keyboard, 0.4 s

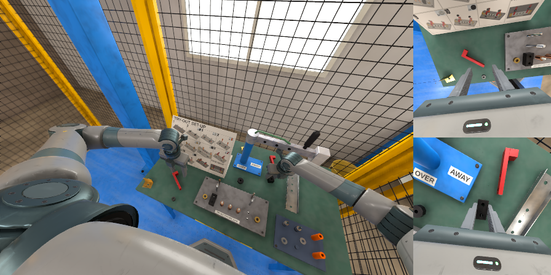R 394 791 399, 2 98 20, 100 0 -7, 30. L -145 655 358, 0 100 1, 92 0 -39, 60. Base. Camera 1668, 0 73 68, 100 0 0

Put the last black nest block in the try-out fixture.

R> a26 r53 s30 e3 x30
